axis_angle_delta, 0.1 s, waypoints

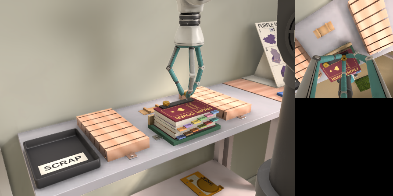R 492 -228 877, 0 1 -100, -83 -55 0, 15, tips 0 -14 199, 12 7 199, -12 6 199. Base. Camera -93 255 1144, 81 -47 -35, -51 -86 -2

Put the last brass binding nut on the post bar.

position: 0.0 0.1 -0.7; gripper: 0.0; thumb: 0.0 1.0 -0.3; index: -1.3 -0.7 -0.5; middle: 1.3 -0.8 -0.5
base: 0.0 0.0 0.0
